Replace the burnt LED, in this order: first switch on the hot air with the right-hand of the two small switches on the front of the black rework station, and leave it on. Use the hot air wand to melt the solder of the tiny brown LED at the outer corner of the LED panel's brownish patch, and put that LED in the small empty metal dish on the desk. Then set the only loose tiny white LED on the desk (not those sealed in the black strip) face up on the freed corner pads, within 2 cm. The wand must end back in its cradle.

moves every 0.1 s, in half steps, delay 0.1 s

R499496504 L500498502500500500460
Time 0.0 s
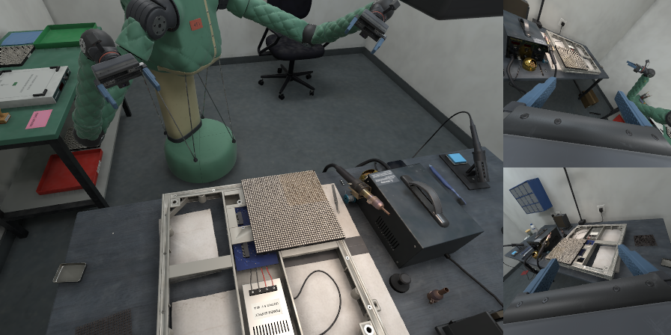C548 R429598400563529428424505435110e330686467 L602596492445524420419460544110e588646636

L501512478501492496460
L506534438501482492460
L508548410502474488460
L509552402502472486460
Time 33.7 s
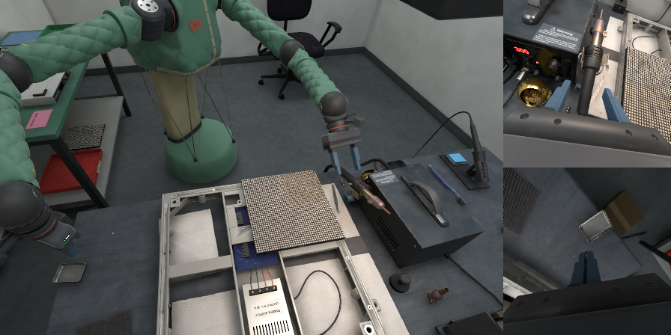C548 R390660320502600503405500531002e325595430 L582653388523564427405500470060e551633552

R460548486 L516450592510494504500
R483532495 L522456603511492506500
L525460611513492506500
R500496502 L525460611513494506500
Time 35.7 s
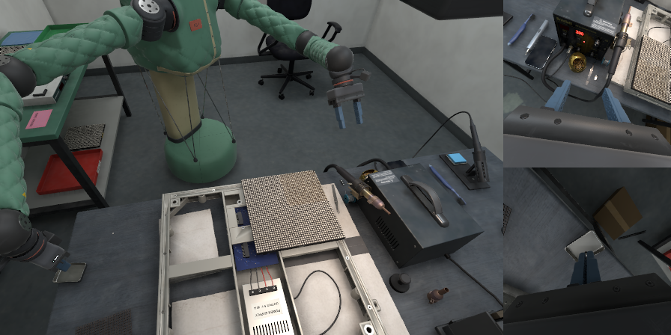C548 R383674317502600507405500532003e328598428 L589638423525574438407500463060e573633579

R500526500
R498514502500500500510
hold
R499498504
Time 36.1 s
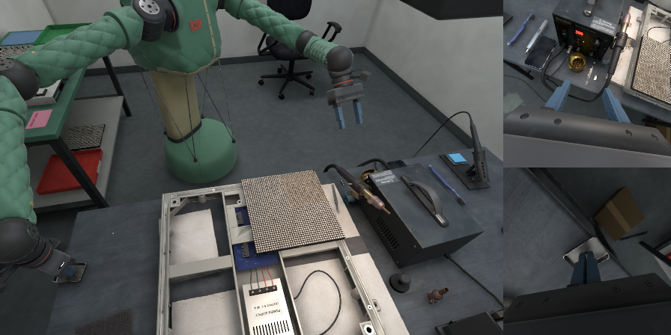C548 R383680316502600507405500532003e330599427 L589638423525574438407500463060e573633579

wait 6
R500496502
R502498502
R502498502
hold
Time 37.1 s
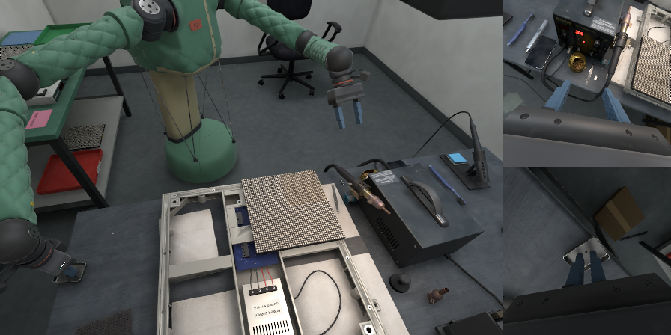C548 R383680316502600507405500532013e330599427 L589638423525574438407500463060e573633579

R500496502
hold
R501490504
R508462515498500500500
R515432531498498500500
R528422553494494501500
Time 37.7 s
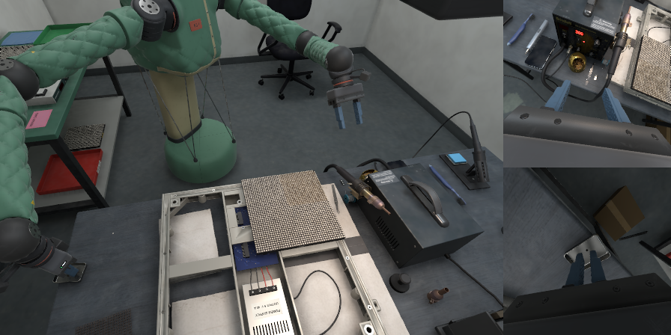C548 R384678317502600507405500532013e329599427 L589638423525574438407500463060e573633579

R541434571491492503500
R542456569491500503500
R535474558496512501500
R526490543500526498500
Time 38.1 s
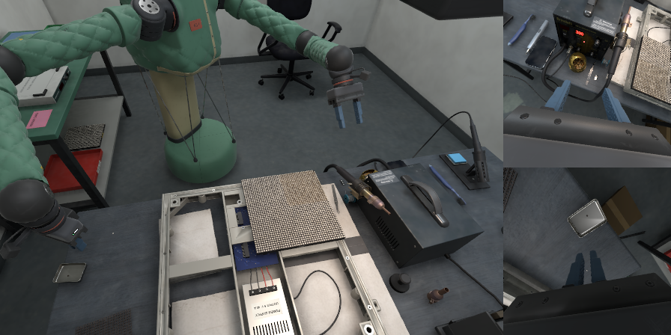C548 R391665329500600501404500529013e320591433 L589638424525574438407500463060e573633579

R519496533503534496500
R515498531505538497500
R515498531505538497500
R515500531505538497500
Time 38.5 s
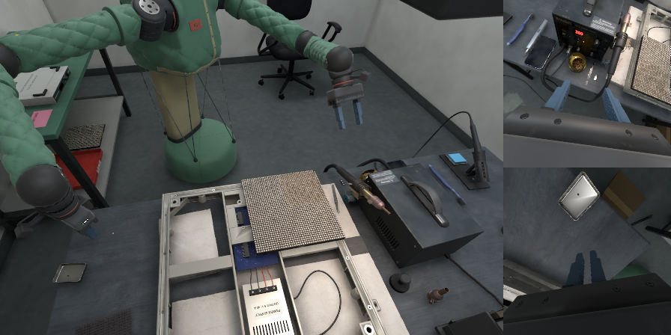C548 R396665337502600502413501550013e317589436 L589638423525574438407500463060e573633579

R516504529505538497500
R518510529504536499500
R518516529502530498500
R518534529502520498500
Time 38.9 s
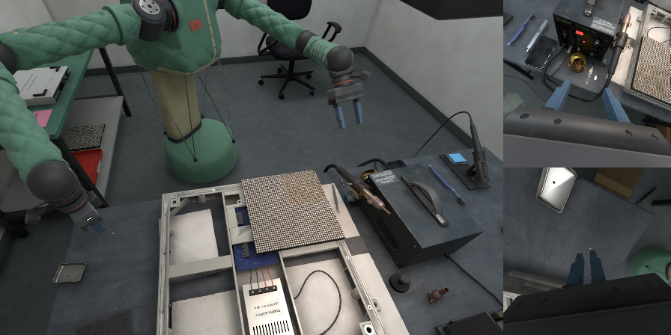C548 R400666343504600504430500571013e316588437 L589638423525574438407500463060e573633579

R514546528
R509534520
R503512509
hold
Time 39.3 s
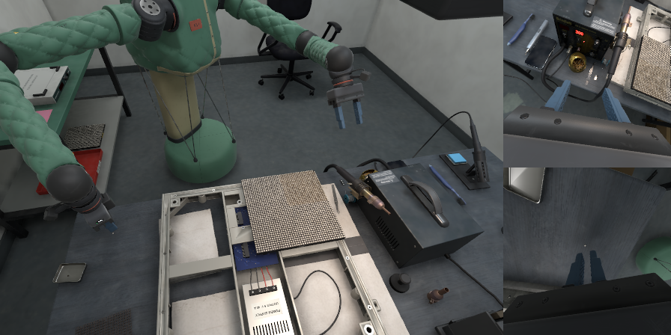C548 R403675347505600505437500577013e316588437 L589638423525574438407500463060e573633579

hold
R498512500500496500500
R498528498500494500500
R498530500
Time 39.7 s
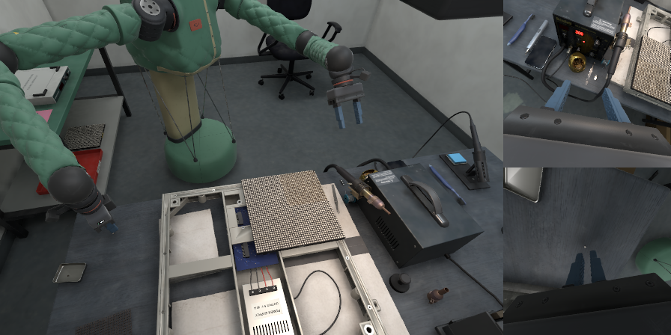C548 R402677347505600505435500576013e316588436 L589638423525574438407500463060e573633579

R498516502
R498504502
R500498502498500500500
hold
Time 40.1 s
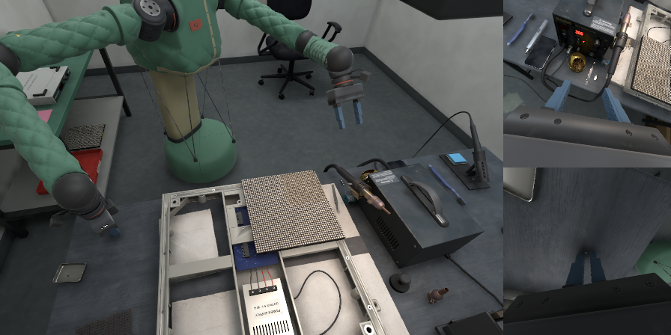C548 R402681347505600505434500576013e317589435 L589638423525574438407500463060e573633579

hold
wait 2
R499498504
R499500504
hold
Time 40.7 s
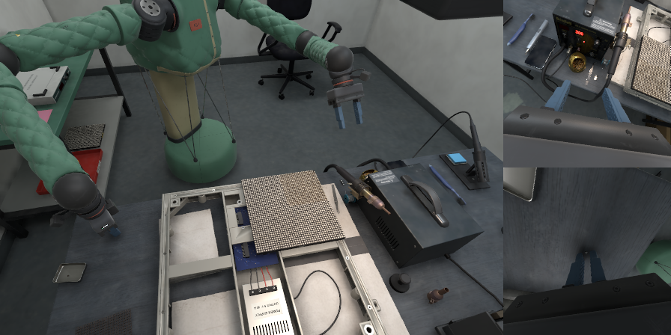C548 R402681347505600504434500575013e317589435 L589638423525574438407500463060e573633579

hold
R500496502500500500494
hold
hold
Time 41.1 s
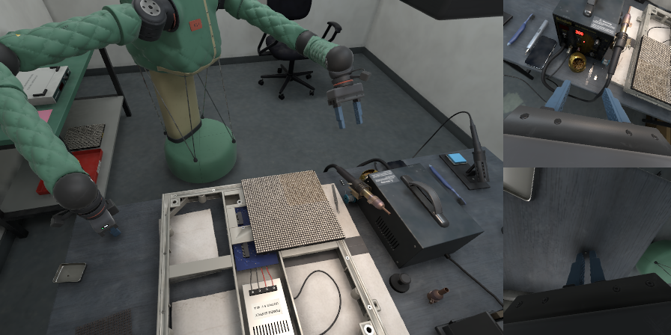C548 R402681347505600505434500575003e317589435 L589638423525574438407500463060e573633579

R498496502500500500497
hold
R500496502500500500504
hold
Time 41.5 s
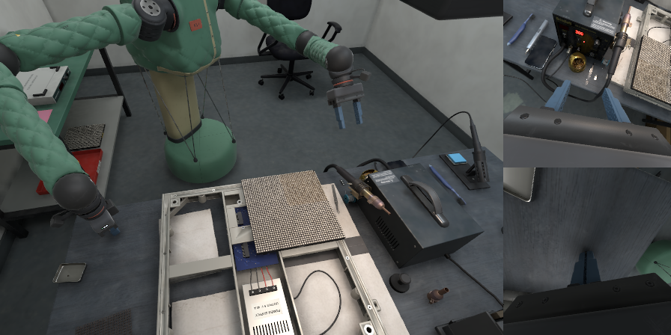C548 R402681347505600505434500575002e317589435 L589638423525574438407500463060e573633579

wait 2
R500492502
R500486502e509518491
R499478504
R499480504
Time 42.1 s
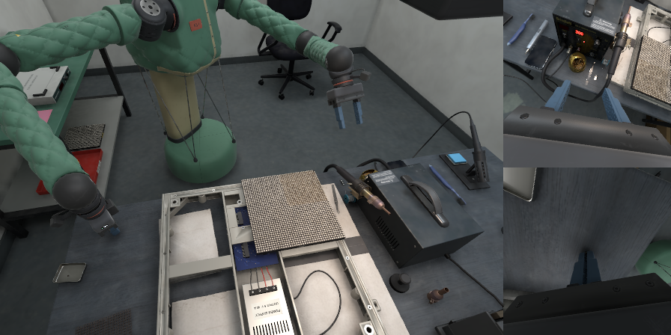C548 R402681347505600505434500575003e317589436 L589638423525574438407500463060e573633579

hold
R500494502
hold
hold
R505458505
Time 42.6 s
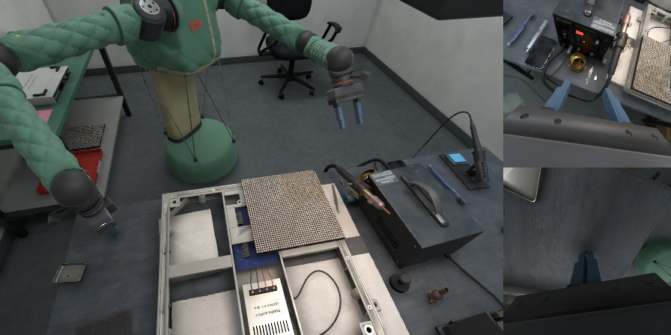C548 R402678347505600505434500575003e316589436 L589638423525574438407500463060e573633579

R515422508498500500500
R536412514493496503500
R558426519489490508500
R581446523484486514500
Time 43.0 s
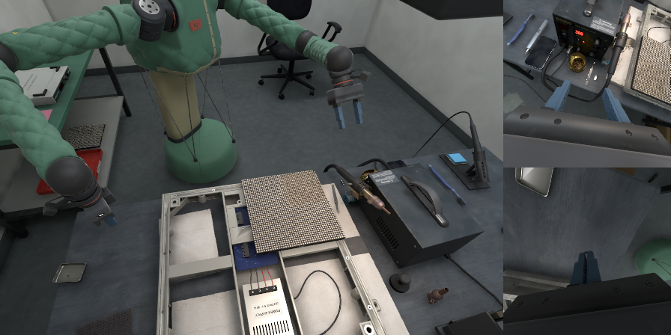C548 R406667348504600503434501575003e315588437 L589638423525574438407500463060e573633579

R593460525479484517500
R601468528475482516500 L500496502
R601468528475482516500
R601468530477482517500
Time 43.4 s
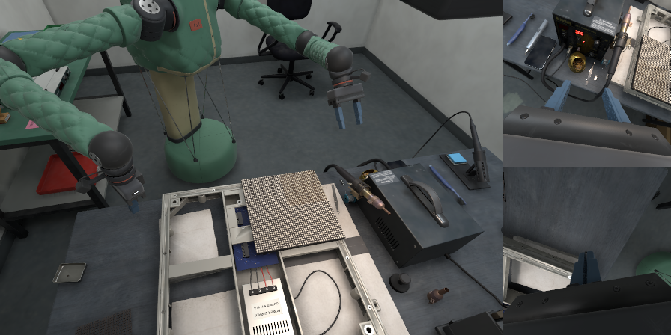C548 R424658353494599488425503567003e323593432 L589638423525574438407500463060e573633579

R603466530477482517500 L497496504
R599468528475482516500
R601470528475482518500 L498496502
R603472528475482518500e602544457
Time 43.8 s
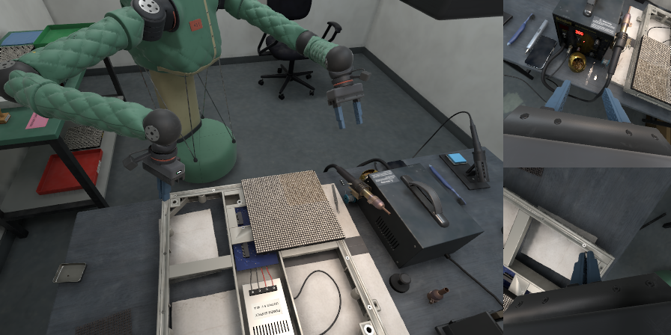C548 R445652359485594470417505555003e336601424 L589638423525574438407500463060e573633579

R605474531475482516500
R605474531475480516500 L499496504
R605480531479482517500
R606482533491490509500
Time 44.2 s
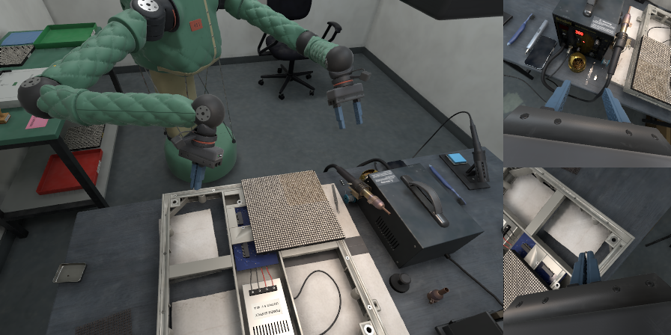C548 R468647365479585451410503543003e355609417 L589638423525574438407500463060e573633579

R610488537504498499500
R609494541515504492500
R607496541522506487500e613524487
R613500544527508484500
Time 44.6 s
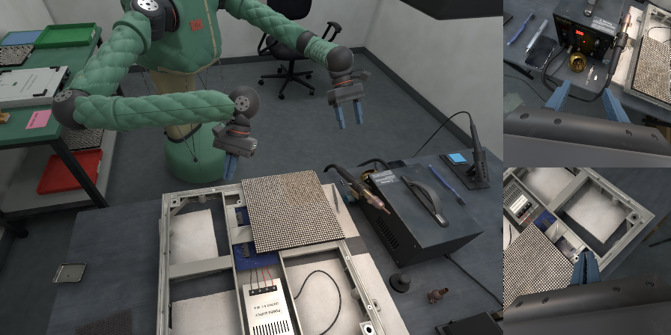C548 R490645371479585451408501540003e376615412 L589638423525574438407500463060e573633579

R609502543527508484500
R609506543527508486500e606506498
R609504543527510486500e601500502
R611504544527510484500
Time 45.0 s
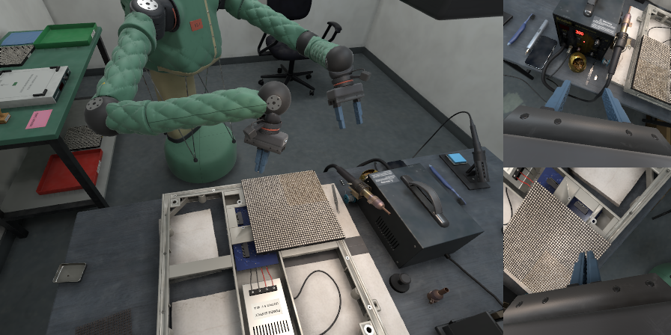C548 R513647380486594470411502545003e397618411 L589638423525574438407500463060e573633579

R607506543527508484500
R611506544527508484500
R609508543525508486500
R607514543525508486500
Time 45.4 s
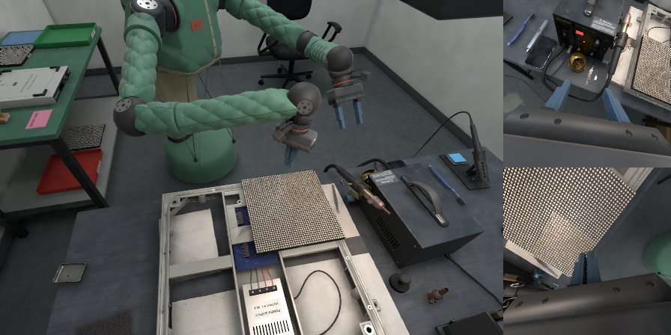C548 R536648389495599490414501552003e416620413 L589638423525574438407500463060e573633579

R597520540522508487500
R571536527514504490500
R544550519
R515536506
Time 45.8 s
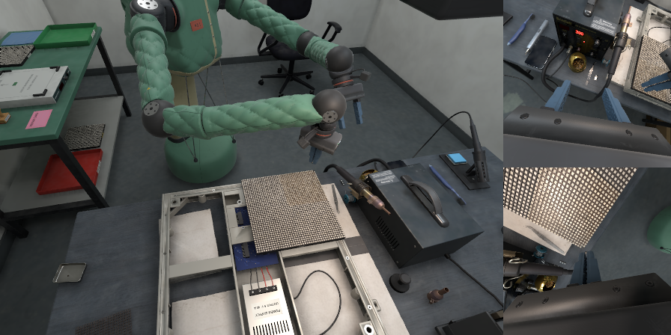C548 R557654396503600506417499556003e433625418 L589638423525574438407500463060e573633579

hold
hold
hold
R500506502
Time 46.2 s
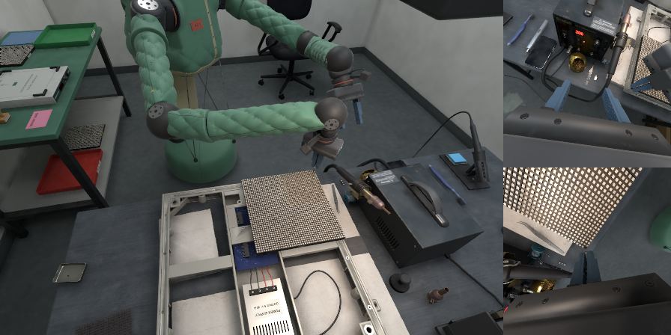C548 R559659397504600506417500556003e434627419 L589638423525574438407501463060e573633579

R500516502
R498516502
R498508500
hold
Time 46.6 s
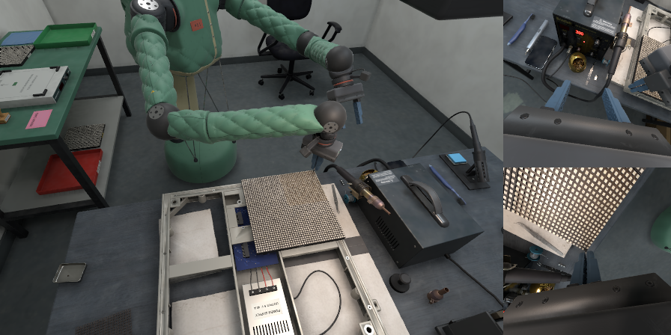C548 R559662397504600506417500556003e434629419 L589638423525574438407500463060e573633579

hold
hold
R498496502
hold
hold
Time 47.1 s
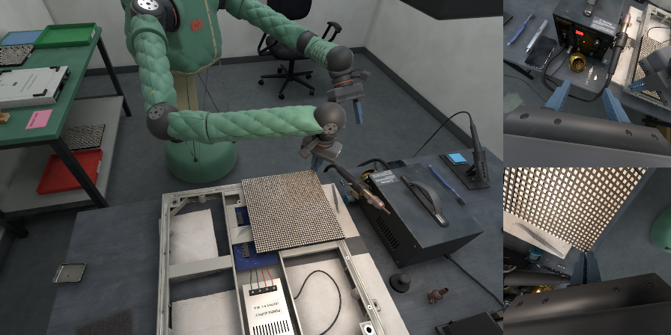C548 R559662397504600506417500556003e434629419 L589638423525574438407500463060e573633579

R497496504500500500509
hold
hold
hold
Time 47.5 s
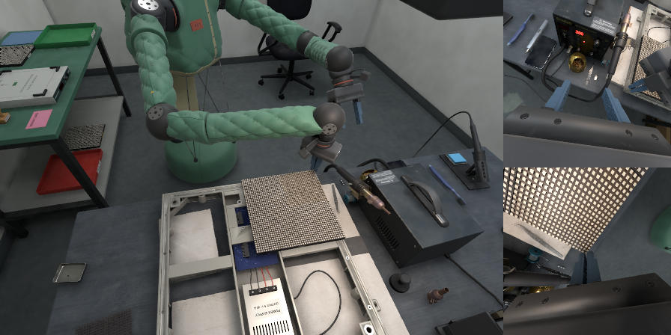C548 R558662397504600506417500556011e433629419 L589638423525574438407500463060e573633579

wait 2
R499494504
R501482504
R501468506500500500518
R496446510496498501500
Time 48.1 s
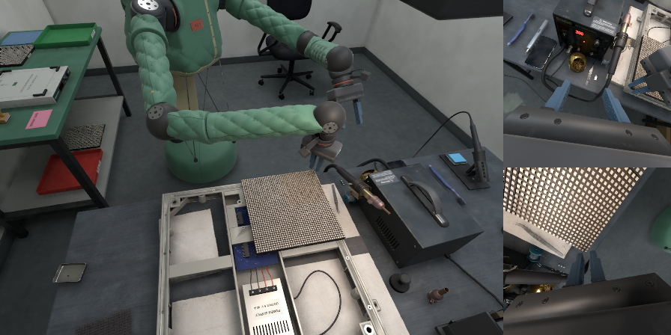C548 R559660397504600506417500556012e433629419 L589638423525574438407500463060e573633579

R490432513491494505500
R477430519485488508500e507460493
R466438525476482512500e492440487
R457442526472480514500e482422483
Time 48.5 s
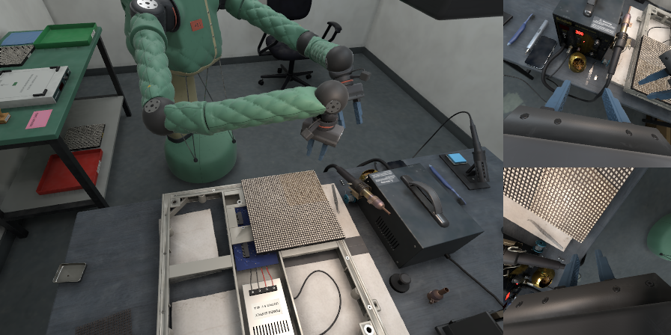C548 R555648399500600497414501551030e433622417 L589638423525574438407500463060e573633579

R457442528471478516500e484414485
R457444528473478516500e485416490
R461446526473480514500e487422494 Le492502489
R473464516485488508500e496452497
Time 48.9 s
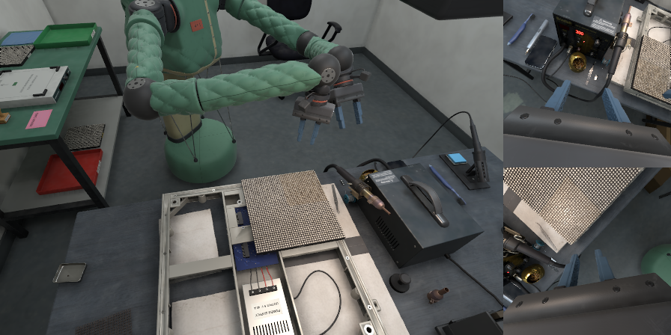C548 R546637405491597475407501536030e426604413 L589638423525574438407500463060e573633579

R491486509495496503500
hold
hold
hold
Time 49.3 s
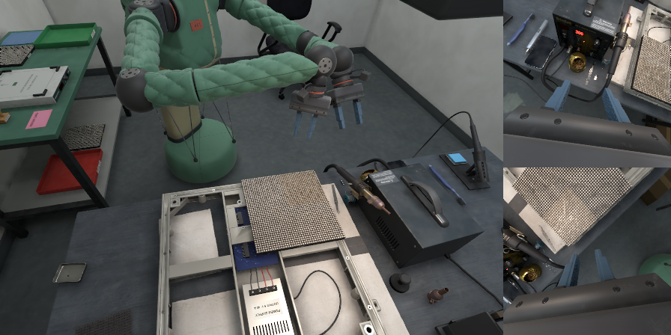C548 R544634406490595471405500533030e424597413 L589638423525574438407500463060e573633579

R497494504
hold
hold
hold
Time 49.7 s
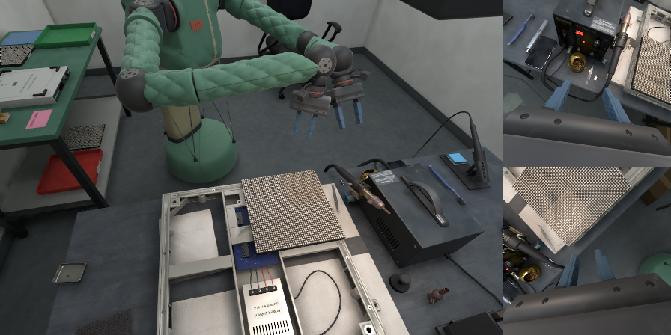C548 R544634406490595471406500533030e424597413 L589638423525574438407500463060e573633579

R499496504
hold
hold
hold
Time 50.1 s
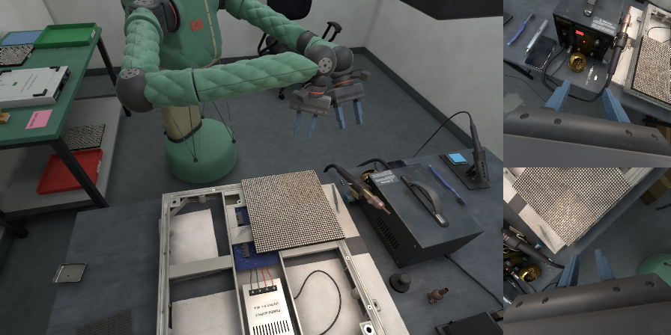C548 R544634406490595471406500533030e424597413 L589638423525574438407500463060e573633579

hold
hold
